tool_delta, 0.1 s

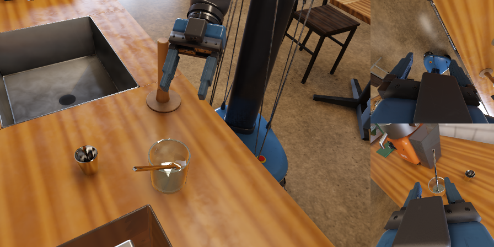R 17 350 423, -25 51 -82, -94 6 32, 60. L 363 326 325, 0 100 0, -96 0 27, 94. Camera 1478, 4 72 69, 100 -6 0

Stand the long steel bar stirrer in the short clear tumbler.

done
